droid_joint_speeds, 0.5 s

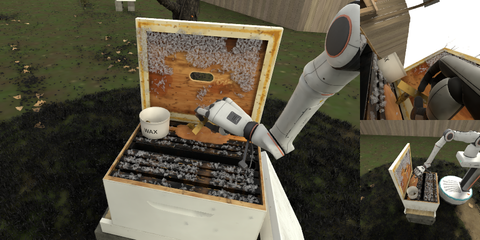R joints -9 77 80 -27 -89 17, 753 329 716, 64 54 -54, 0 71 71, 4, tips 25 47 155, 27 81 157, 9 64 89, -14 61 79, -31 59 72. Torso joints 504. Camera -20 262 1220, 82 17 -55, 22 -98 2

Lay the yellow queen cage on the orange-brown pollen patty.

[0.00, 0.00, 0.00, 0.00, 0.00, 0.00, 1.00, 0.000, 0.000, 0.000, 0.000, 0.000, 0.000, 0.000, 0.000, 0.000, 0.000, 0.000, 0.000, 0.000, 0.000, 0.000, 0.000]
